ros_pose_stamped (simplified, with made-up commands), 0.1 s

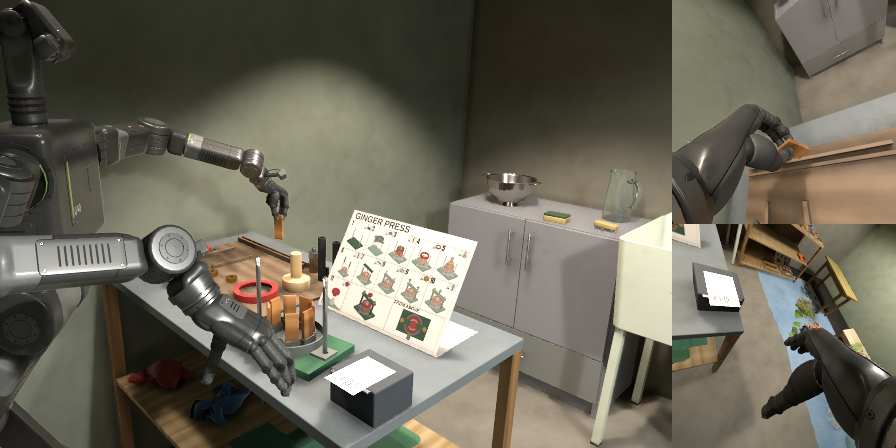R 401 -403 991, 0 0 -100, 99 -17 0, 96, tips 15 -12 123, 21 106 124, 4 106 125, -13 107 122, -28 104 102. L 475 641 944, 1 0 -100, -63 -78 0, 3, tips 15 -37 124, 23 -57 125, 5 -54 126, -9 -40 58, -21 -40 53. Base. Camera 435 -1117 1434, 13 95 -28, 99 -13 1
right_pose: {position: {x: 0.4007, y: -0.4028, z: 0.9907}, orientation: {x: -0.765, y: -0.644, z: 0.001, w: 0.001}}
right_gripper: {position: 0.0960}
right_thumb: {thumb_x: 0.0150, thumb_y: -0.0120, thumb_z: 0.1231}
right_index: {index_x: 0.0211, index_y: 0.1056, index_z: 0.1242}
right_middle: {middle_x: 0.0040, middle_y: 0.1063, middle_z: 0.1253}
right_ring: {ring_x: -0.0125, ring_y: 0.1067, ring_z: 0.1216}
right_little: {little_x: -0.0281, little_y: 0.1044, little_z: 0.1022}
left_pose: {position: {x: 0.4751, y: 0.6413, z: 0.9442}, orientation: {x: -0.942, y: 0.335, z: -0.005, w: 0.001}}
left_gripper: {position: 0.0033}
left_thumb: {thumb_x: 0.0152, thumb_y: -0.0374, thumb_z: 0.1241}
left_index: {index_x: 0.0232, index_y: -0.0569, index_z: 0.1248}
left_middle: {middle_x: 0.0051, middle_y: -0.0544, middle_z: 0.1255}
left_ring: {ring_x: -0.0095, ring_y: -0.0404, ring_z: 0.0583}
left_little: {little_x: -0.0210, little_y: -0.0397, little_z: 0.0529}
base: {forward: 0.0000, left: 0.0000, turn_left: 0.000}

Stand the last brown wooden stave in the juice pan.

right_pose: {position: {x: 0.4007, y: -0.4028, z: 0.9906}, orientation: {x: -0.765, y: -0.644, z: 0.000, w: 0.001}}
right_thumb: {thumb_x: 0.0149, thumb_y: -0.0120, thumb_z: 0.1231}
left_pose: {position: {x: 0.4720, y: 0.5828, z: 0.9608}, orientation: {x: -0.941, y: 0.339, z: -0.010, w: -0.003}}
left_gripper: {position: 0.0000}
left_thumb: {thumb_x: 0.0174, thumb_y: -0.0581, thumb_z: 0.1156}
left_index: {index_x: 0.0217, index_y: -0.0478, index_z: 0.1212}
left_middle: {middle_x: 0.0052, middle_y: -0.0434, middle_z: 0.1197}
left_ring: {ring_x: -0.0100, ring_y: -0.0413, ring_z: 0.0566}
left_little: {little_x: -0.0207, little_y: -0.0405, little_z: 0.0519}
base: {forward: 0.0000, left: -0.0001, turn_left: 0.000}
